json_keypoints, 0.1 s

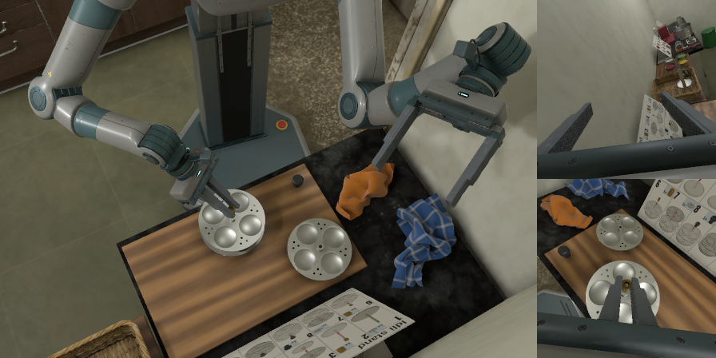R 491 -173 149, 41 47 -78, 75 -66 0, 16. L 707 78 600, 56 -77 -29, -81 -44 -40, 128. Camera 973 -290 1355, -40 17 -90, 31 95 4
{"right": {"points": [441.3, -229.7, 242.4, 477.4, -161.0, 149.1, 504.3, -184.6, 149.1]}, "left": {"points": [639.4, 170.5, 634.8, 646.8, 45.3, 570.3, 766.5, 109.8, 628.8]}}

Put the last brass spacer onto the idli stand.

{"right": {"points": [440.5, -230.5, 240.4, 483.0, -166.4, 147.7, 498.2, -179.6, 147.7]}, "left": {"points": [639.1, 170.3, 634.9, 646.6, 45.1, 570.5, 766.2, 109.6, 629.0]}}
